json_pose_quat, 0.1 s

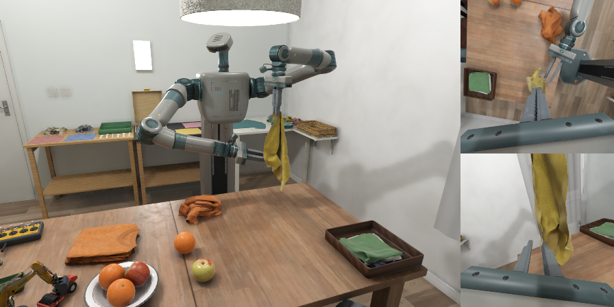R 476 111 234, 19 96 -22, 89 -26 -37, 25. L 541 116 478, 0 0 -100, -94 -34 0, 2. Base. Camera 1727 -477 712, -91 28 -32, 30 96 0
{"right": {"position": [0.476, 0.111, 0.234], "rotation": [0.482, -0.690, -0.369, -0.395], "gripper": 0.025}, "left": {"position": [0.541, 0.116, 0.478], "rotation": [0.002, -0.820, 0.573, -0.001], "gripper": 0.002}, "base": [0.000, 0.000, 0.000]}

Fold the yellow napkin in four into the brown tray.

{"right": {"position": [0.475, 0.124, 0.233], "rotation": [0.481, -0.691, -0.369, -0.394]}, "left": {"gripper": 0.000}}
